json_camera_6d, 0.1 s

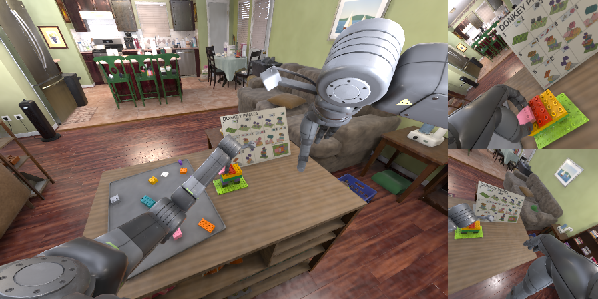R 186 2 392, 0 81 59, 43 -53 73, 96, tips 15 -12 123, 21 106 124, 4 106 125, -13 107 122, -28 104 102. L 1 87 793, 1 80 60, 32 56 -76, 29, tips 15 -24 124, 24 -68 125, 7 -68 125, -10 -43 56, -22 -42 51. Base. Camera 661, 0 -81 -59
{"right": {"position": [0.186, 0.002, 0.392], "rotation": [-0.902, -0.252, 0.350, 0.431, -0.531, 0.730], "gripper": 0.096, "thumb": [0.015, -0.012, 0.123], "index": [0.021, 0.106, 0.124], "middle": [0.004, 0.106, 0.125], "ring": [-0.013, 0.107, 0.122], "little": [-0.028, 0.104, 0.102]}, "left": {"position": [0.001, 0.087, 0.793], "rotation": [0.947, -0.200, 0.253, 0.322, 0.562, -0.761], "gripper": 0.029, "thumb": [0.015, -0.024, 0.124], "index": [0.024, -0.068, 0.125], "middle": [0.007, -0.068, 0.125], "ring": [-0.010, -0.043, 0.056], "little": [-0.022, -0.042, 0.051]}, "base": [0.000, 0.000, 0.000]}

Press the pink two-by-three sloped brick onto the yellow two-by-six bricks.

{"right": {"position": [0.186, 0.002, 0.392], "rotation": [-0.902, -0.252, 0.350, 0.431, -0.531, 0.729], "gripper": 0.096, "thumb": [0.015, -0.012, 0.123], "index": [0.021, 0.106, 0.124], "middle": [0.004, 0.106, 0.125], "ring": [-0.013, 0.107, 0.122], "little": [-0.028, 0.104, 0.102]}, "left": {"position": [0.001, 0.084, 0.791], "rotation": [0.947, -0.200, 0.253, 0.322, 0.562, -0.762], "gripper": 0.031, "thumb": [0.015, -0.023, 0.124], "index": [0.023, -0.069, 0.125], "middle": [0.007, -0.069, 0.125], "ring": [-0.010, -0.042, 0.056], "little": [-0.021, -0.042, 0.051]}, "base": [0.000, 0.000, 0.000]}
